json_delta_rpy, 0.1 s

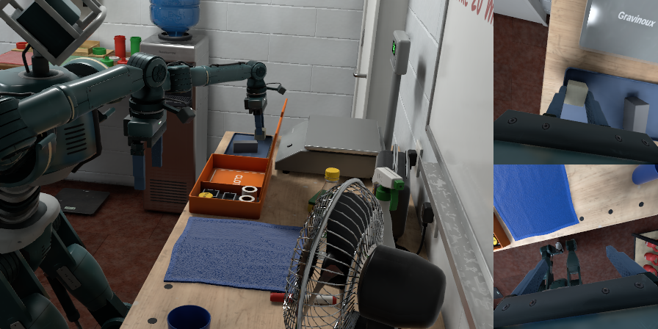R 351 -224 1122, 0 0 -100, 0 -100 0, 110. L 480 687 922, 13 0 -99, -3 -100 -1, 35. Base. Camera 685 -1337 1612, -11 92 -38, 99 14 4

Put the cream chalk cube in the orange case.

{"left": {"position": {"x": -0.2, "y": -3.3, "z": 13.6}, "grip": 0.27}}
